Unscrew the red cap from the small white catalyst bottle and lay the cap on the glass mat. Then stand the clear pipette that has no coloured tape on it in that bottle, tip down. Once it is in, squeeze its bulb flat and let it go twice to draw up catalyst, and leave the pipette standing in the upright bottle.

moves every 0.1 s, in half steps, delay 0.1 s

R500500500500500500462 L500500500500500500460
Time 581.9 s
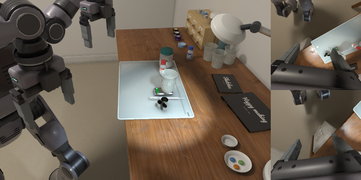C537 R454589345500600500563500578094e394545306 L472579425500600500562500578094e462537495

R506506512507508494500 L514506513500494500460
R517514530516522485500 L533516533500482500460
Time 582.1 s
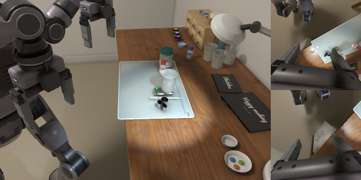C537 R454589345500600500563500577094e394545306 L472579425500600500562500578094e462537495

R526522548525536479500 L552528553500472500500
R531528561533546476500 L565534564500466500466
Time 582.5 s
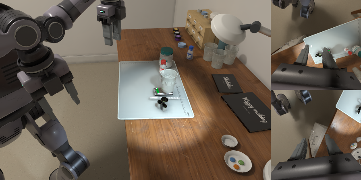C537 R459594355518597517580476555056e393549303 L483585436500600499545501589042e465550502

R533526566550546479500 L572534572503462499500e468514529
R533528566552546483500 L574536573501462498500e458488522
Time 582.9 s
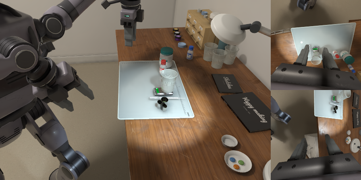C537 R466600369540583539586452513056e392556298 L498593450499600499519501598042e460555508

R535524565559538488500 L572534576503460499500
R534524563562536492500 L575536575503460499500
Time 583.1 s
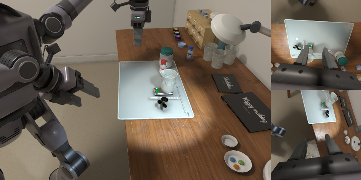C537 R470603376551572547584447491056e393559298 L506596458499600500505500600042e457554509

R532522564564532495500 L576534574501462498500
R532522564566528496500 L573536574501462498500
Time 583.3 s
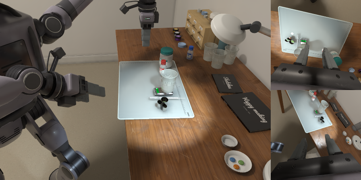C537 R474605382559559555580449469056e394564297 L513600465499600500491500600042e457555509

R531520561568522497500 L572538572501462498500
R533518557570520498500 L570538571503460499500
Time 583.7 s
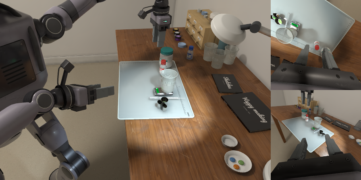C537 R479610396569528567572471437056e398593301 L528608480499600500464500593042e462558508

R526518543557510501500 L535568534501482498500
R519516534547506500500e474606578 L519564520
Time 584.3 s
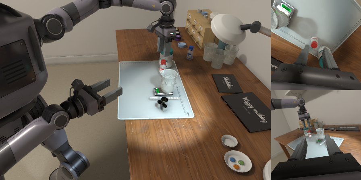C537 R484614406573500569569500427056e392626320 L534622486499600500455500589042e466565507

hold
L501512498
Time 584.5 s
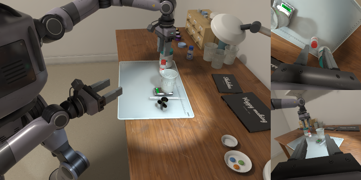C537 R484614406573500569569500427056e392626320 L534622486500600500455500589042e466564507

L504530495
L505542494
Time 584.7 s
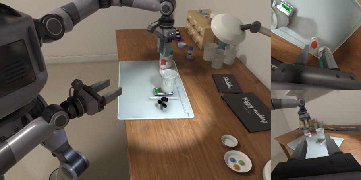C537 R484614406573500569569500427056e392626320 L534624486500600500455500589042e466565507

L504542495
L503536499
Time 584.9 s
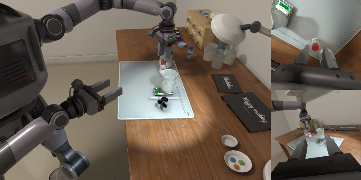C537 R484614406573500569569500427056e392626320 L535628485499600500455500589042e467566506

L501534498501500498460
L500524500501500498460
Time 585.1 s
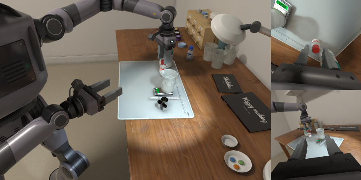C537 R484614406573500569569500427056e392626320 L535632485500600500454500589042e467568506

L500510500500500500460
hold
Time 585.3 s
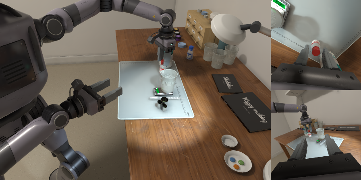C537 R484614406573500569569500427056e392626320 L535634485500600500454500589042e468568506

L500500500500500500470
hold
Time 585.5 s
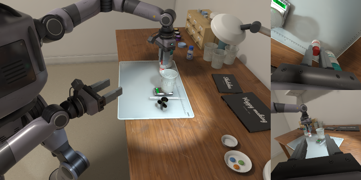C537 R484614406573500569569500427056e392626320 L536634485500600500454500589022e468568506

hold
L500480500500502500500
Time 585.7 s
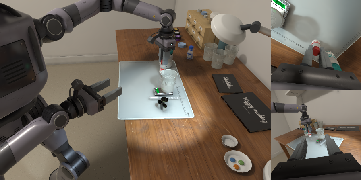C537 R484614406573500569569500427056e392626320 L535634485500600500455500589022e468568506

L500448500500506500500
L501414498500518500500
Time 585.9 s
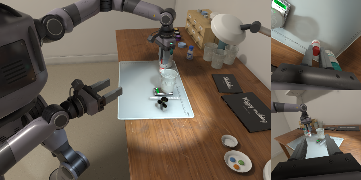C537 R484614406573500569569500427056e392626320 L535632485500600500455500589022e467568506

L501396498500532500500
L496398489499544502500
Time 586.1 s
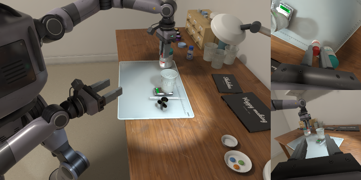C537 R484614406573500569569500427056e392626320 L535622485500600500463500593022e467566506

L486412473499548502500
L470440451499548502500
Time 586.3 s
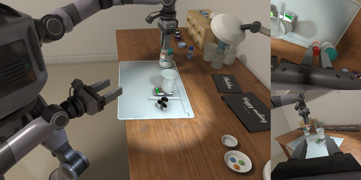C537 R484614406573500569569500427056e392626320 L535611483500600500479500598022e467566506

L457466427500548500500
L447486411500546500500
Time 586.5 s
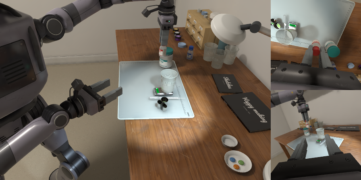C537 R484614406573500569569500427056e392626320 L531606478500600500496500600022e467565506

L444496403499546502500
L444500403497546501500e510506494
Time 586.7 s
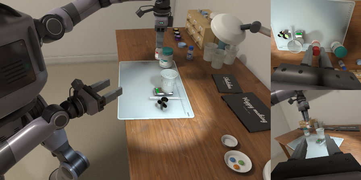C537 R484614406573500569569500427056e392626320 L525605468500600501512499599022e466564506

L442502402497546501500e511496490
L441500401499544502500e518482482
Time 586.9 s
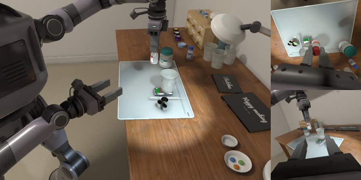C537 R484614406573500569569500427056e392626320 L520605458500600500529500596022e467565506

L442500402499544502500e517460473
L443502400497546501500e516444466
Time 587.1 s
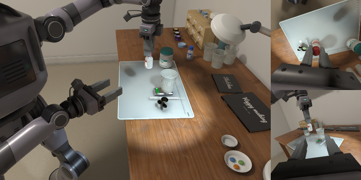C537 R484614406573500569569500427056e392626320 L513605448500600501544499590022e469563504

L443500400497546501500e516436457
L443500400497546501500e519436447
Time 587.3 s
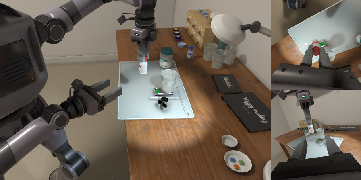C537 R484614406573500569569500427056e392626320 L507605438500600501559499581022e470557500

L443502400497544501500
L449500412497540501500
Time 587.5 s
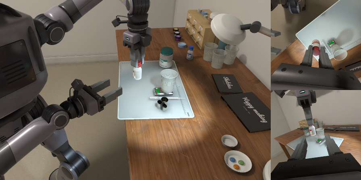C537 R484614406573500569569500427056e392626320 L502605428500600501571499570022e472550495

L459500428497532501500
L474500452497520501500
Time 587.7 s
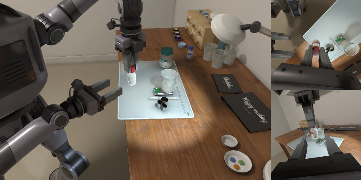C537 R484614406573500569569500427056e392626320 L496605419500600501580499560022e474544488

L488502479
hold
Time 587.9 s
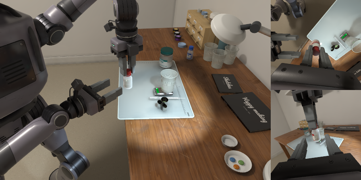C537 R484614406573500569569500427056e392626320 L494605415500600500584500555022e475541484

hold
L503500499500500500500
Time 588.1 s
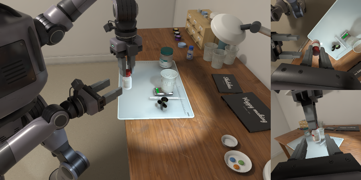C537 R484614406573500569569500427056e392626320 L494605415500600500584500555022e475541484

hold
hold
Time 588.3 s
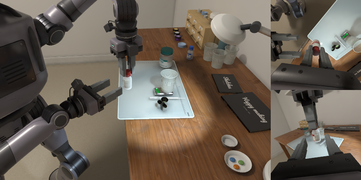C537 R484614406573500569569500427056e392626320 L494605415500600500584500555022e475541484

hold
hold
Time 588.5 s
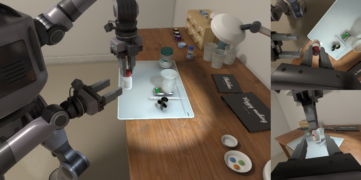C537 R484614406573500569569500427056e392626320 L494605415500600500584500555022e475541484

Re504494497
R502500501e505490494
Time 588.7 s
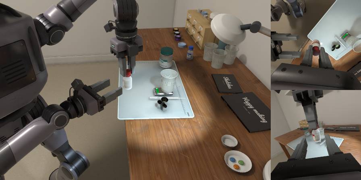C537 R484614406573500569569500427056e392626320 L494605415500600500584500555022e475541484

R505500504e508488497
R518506518e517490515
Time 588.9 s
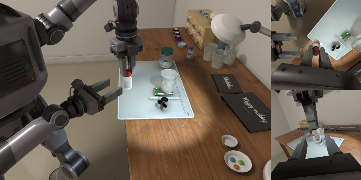C537 R485614406573500569569500427056e393625319 L494605415500600500584500555022e475541484

R534512536e528490535
R543512545e535488548
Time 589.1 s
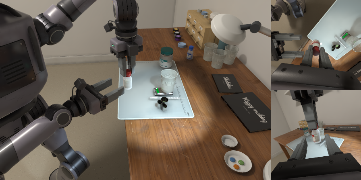C537 R487615408573500569569500427056e394624320 L494605415500600500584500555022e475541484

R542508542e533484547
R538506536e529482541
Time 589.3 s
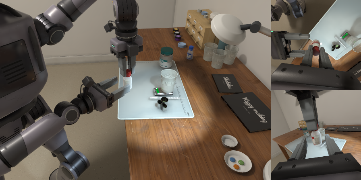C537 R492616413573500569569500427056e398623325 L494605415500600500584500555022e475541484

R532504531e526482534
R520502518e517488521
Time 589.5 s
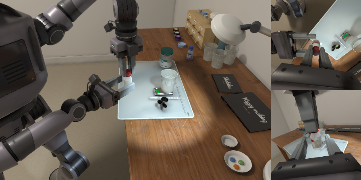C537 R495616416573500569569500427056e401621329 L494605415500600500584500555022e475541484

R506500507e506496507
hold
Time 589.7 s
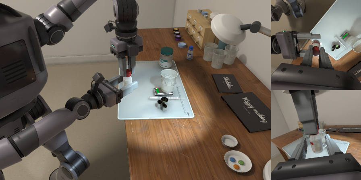C537 R497617418573500569569499427056e403619332 L494605415500600500584500555022e475541484

R498500499502500501460
R500500500502500501460
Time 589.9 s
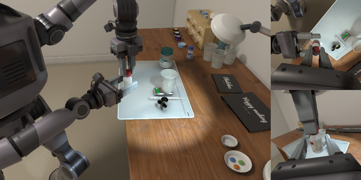C537 R497616418573500569569500427056e404619332 L494605415500600500584500555022e475541484

R500500500500500500460
hold
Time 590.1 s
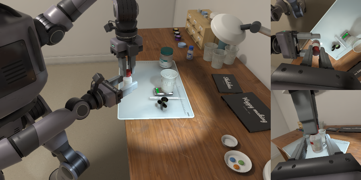C537 R497616418573500569569500427055e403620332 L494605415500600500584500555022e475541484

R500500500500500500460
hold
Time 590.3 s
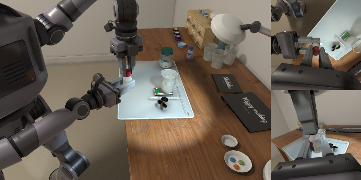C537 R497617418573500569569500427029e403619332 L494605415500600500584500555022e475541484

L500498500498492499500
L500498500498456499500
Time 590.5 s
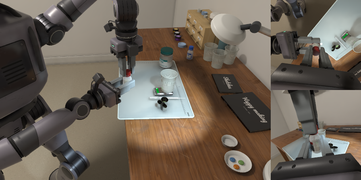C537 R497617418573500569569500427029e403619332 L494605415500600500584500555022e475541484

L501500498500414500500
L504500497499388497500
